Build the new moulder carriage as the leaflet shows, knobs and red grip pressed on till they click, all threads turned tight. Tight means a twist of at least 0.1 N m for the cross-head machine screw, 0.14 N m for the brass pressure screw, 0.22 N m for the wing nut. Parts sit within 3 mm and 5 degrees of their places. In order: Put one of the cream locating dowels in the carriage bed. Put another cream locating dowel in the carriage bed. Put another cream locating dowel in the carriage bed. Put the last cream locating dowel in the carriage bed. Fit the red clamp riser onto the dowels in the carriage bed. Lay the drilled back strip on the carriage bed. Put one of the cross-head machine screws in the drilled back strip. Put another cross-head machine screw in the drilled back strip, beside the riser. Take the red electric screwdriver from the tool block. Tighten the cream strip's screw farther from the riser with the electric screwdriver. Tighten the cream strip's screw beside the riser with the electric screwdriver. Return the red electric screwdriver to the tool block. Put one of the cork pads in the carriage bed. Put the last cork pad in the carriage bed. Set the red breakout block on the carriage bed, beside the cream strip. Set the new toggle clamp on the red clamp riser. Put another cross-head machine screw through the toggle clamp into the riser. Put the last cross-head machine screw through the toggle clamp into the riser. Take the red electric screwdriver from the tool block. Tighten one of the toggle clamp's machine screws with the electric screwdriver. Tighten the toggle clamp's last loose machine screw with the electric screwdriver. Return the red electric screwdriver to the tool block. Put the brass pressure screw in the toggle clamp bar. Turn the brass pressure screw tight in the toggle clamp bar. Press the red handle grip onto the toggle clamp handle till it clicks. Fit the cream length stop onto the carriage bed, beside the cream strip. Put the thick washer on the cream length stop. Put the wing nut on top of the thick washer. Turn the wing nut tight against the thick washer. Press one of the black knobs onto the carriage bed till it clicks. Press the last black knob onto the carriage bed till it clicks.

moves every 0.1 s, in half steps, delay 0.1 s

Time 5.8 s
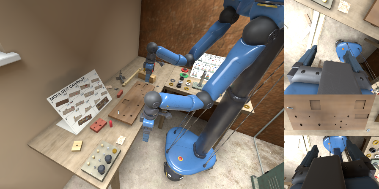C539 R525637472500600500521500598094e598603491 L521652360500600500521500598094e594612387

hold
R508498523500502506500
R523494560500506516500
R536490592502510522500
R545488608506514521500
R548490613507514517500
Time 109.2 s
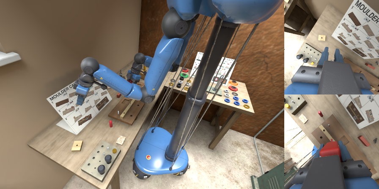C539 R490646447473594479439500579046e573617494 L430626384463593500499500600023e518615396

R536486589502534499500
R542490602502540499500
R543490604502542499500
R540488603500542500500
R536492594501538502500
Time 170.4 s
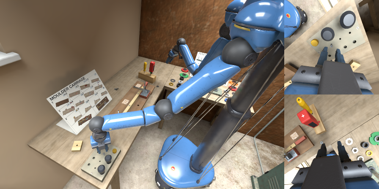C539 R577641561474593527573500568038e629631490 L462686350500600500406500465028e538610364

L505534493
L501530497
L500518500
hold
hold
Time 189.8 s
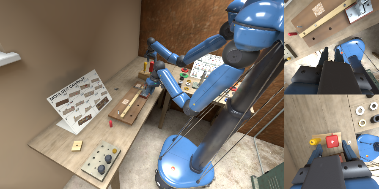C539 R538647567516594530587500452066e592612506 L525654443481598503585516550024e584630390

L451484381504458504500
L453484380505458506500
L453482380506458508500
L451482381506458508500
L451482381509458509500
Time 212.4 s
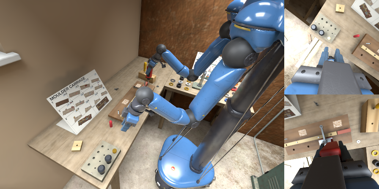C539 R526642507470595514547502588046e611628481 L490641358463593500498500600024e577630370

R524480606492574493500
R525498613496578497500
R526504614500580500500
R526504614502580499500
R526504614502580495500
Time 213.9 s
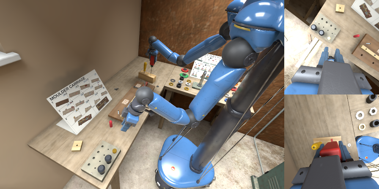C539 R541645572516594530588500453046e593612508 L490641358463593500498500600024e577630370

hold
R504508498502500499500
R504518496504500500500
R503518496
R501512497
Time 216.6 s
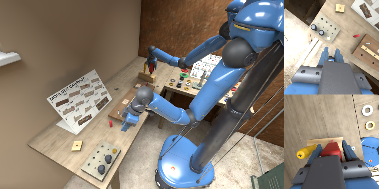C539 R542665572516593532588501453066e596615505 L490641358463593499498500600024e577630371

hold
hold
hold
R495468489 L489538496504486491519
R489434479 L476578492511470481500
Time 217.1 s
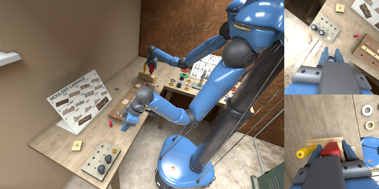C539 R542664571516593532588501453066e597615505 L490642358464593499497499600024e577630370

R487420475 L468600489512462476500
R493418477498494501500 L464610487512458474500
R511412486499476503500 L464614487509454473500
R531410495501458506500 L468610489506454472500
R552424501505442506500 L475592490504460476500
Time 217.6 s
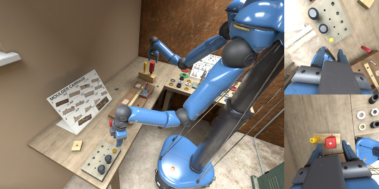C539 R541641566509594534594503465066e596615504 L480672355488599500458495590043e567627369

R567442504511432508500 L480570492500470482500
R576456504515428508500 L489538496500484491500
R578462503521424507500 L496510500
R578464503527426504500
R576466504531430504500
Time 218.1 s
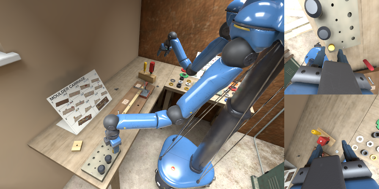C539 R560626566476587543594510532066e614625498 L477685353500600500441500581043e555622367

R564470503530442503500
R547476501528458502500
R525486501516476501500
R507496501
R500500500502500499500
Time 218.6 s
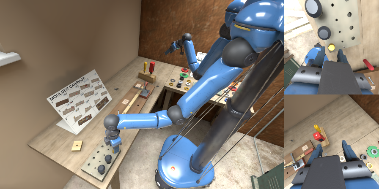C539 R573620567455576547573501568066e629630490 L477685353500600500442500581043e556622367

L500500500
hold
hold
hold
L502518499500498500500
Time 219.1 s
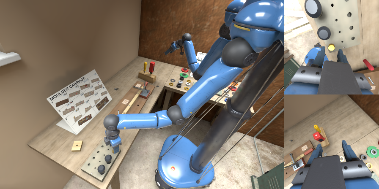C539 R573620567456576547573500568066e629631490 L477685353500600500442500581043e556622367

L501534497
L501540497
L500534500
L500520500
hold
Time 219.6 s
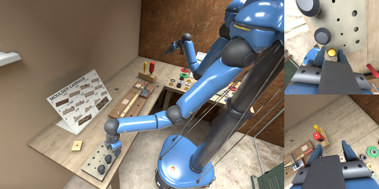C539 R573620567456576547573500568066e629631490 L477694353500600500441500581043e555622367

hold
L500498500500500500460
L500500500500500500460
L500500500500500500460
hold
L502500499500500500472
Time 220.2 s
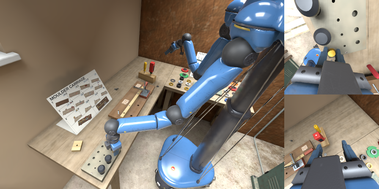C539 R573620567456576547573500568066e629631490 L477694353500600500441500581025e555622367

hold
hold
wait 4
L500468500
L504440507500498500500
L523450542500492500500
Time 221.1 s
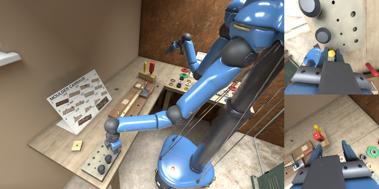C539 R573620567456576547573500568066e629631490 L477689353499600500441500580025e555622367

L545474580500484500500
L555484600500480500500
L558484607502480499500
L559484609502478499500
L559486609500478500500
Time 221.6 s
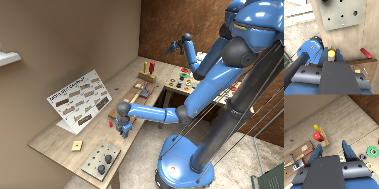C539 R573620567456576547573500568066e629631490 L490682377499600500428500570025e568628374

L559486609502478499500
L559484609502478499500
L559484609502478499500
L559486609502478499500
L559486609502478499500
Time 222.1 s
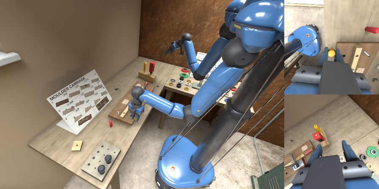C539 R573620567456576547573500568066e629631490 L506678407499600499415500553025e580631380

L558484610502478499500
L558484612502478499500
L560484611502478499500
L560484611502478499500
L557484608502480499500
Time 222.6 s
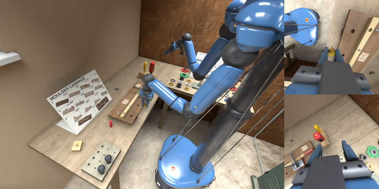C539 R573620567456576547573500568066e629631490 L523674437499600499406500534025e583631386

L549486594500482500500
L540490571500486500500
L522494540502492499500
L507496514
hold
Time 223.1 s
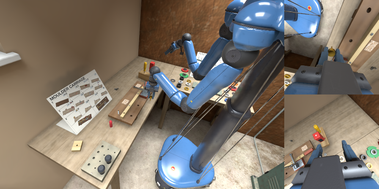C539 R573620567456576547573500568066e629631490 L533671456499600499402500522025e581629394

hold
hold
B502501500
B507503500
B513505500
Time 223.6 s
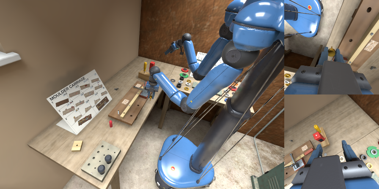C539 R573620567456576547573500568066e629631490 L533671456500600500402500522025e581629395

B518507500
B522509501
B527511501
B530513500
B532514500
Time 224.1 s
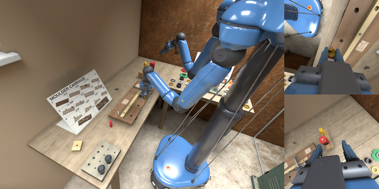C539 R559620567456576547573500568066e617631490 L519671456500600500402500522025e570629395

B534514501
B536514501
B537515500
B536515500
B535514501
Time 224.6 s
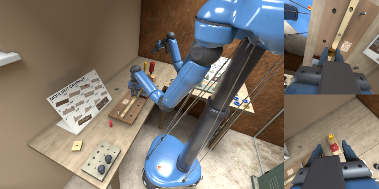C539 R538620567456576547573500568066e596631491 L498671456500600500402500522025e548629395

B533513501
B530512500
B526511500
B523510500
B519508500
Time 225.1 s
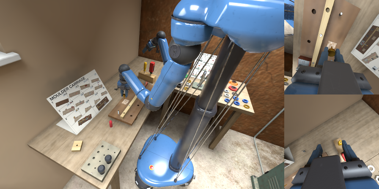C539 R519620567456576547573500568066e577631491 L479671456500600500402500521025e529629395

B514506500
B509503501
R504498500
hold
hold
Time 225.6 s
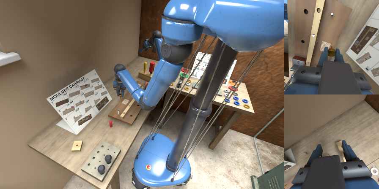C539 R512620567456576547573500568066e570631491 L473671456500600500402500521025e522629395

L502498499
hold
hold
hold
hold
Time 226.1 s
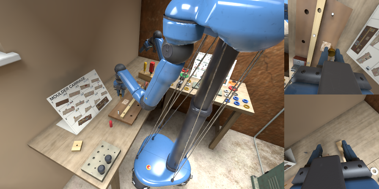C539 R513620567456576547573500568066e570631491 L474671456500600500402500521025e522629395

hold
L520494530500494500500
L536490565500488500500
L547488586500484500500
L552486595500482500500
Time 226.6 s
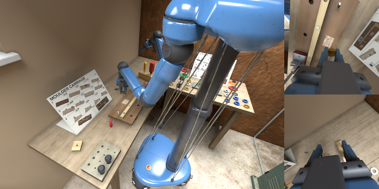C539 R513620567456576547573500568066e570631491 L479670465500600499401500515025e522628399

L553484599502482499500
L554484600502480499500
L555484598503480501500
L552488592503482501500
L538504568502488499500
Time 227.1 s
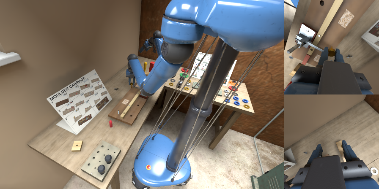C539 R513620567456576547573500568066e570631491 L494666493499600500400499497025e522620417

L522516540500492500500
L508514516
hold
L499500498502500499500
hold
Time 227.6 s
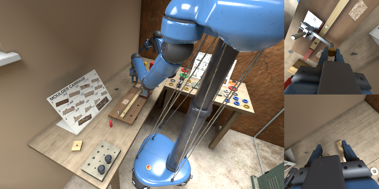C539 R513620568456576547573500568066e570631491 L498668501500600500400499491025e523616425

hold
L502504504
L503510505
L502512504
L500512500
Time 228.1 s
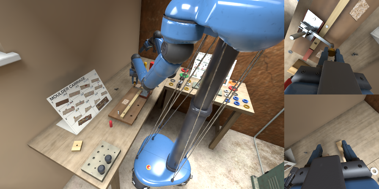C539 R513620568456576547573500568066e570631491 L499670502500600500400500491025e522616425

hold
L499502498
hold
hold
L499518498
L499536498
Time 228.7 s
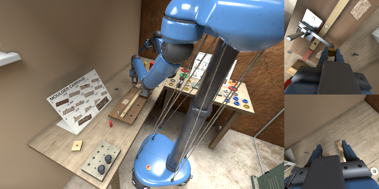C539 R513620568456576547573500568066e570631491 L498672502500600500400500491025e522616425

L499534498
L499522498
L499510498
hold
hold
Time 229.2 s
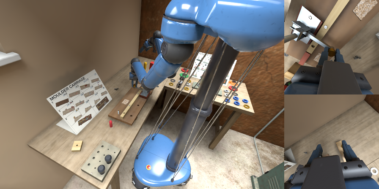C539 R513620568456576547573500568066e570631491 L498679502500600500400500491025e522616425

hold
L499500498498508501500
L499498498498550501500
L499498498501594502500
L499498498500614500500
L501500497500618500500
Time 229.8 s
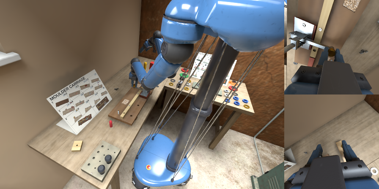C539 R513620568456576547573500568066e570631491 L498679502500600500404500528024e522616425

L501500497500616500500
L501500497498616501500
L501500497498616501500
L501500497500616500500
L501500497500616500500
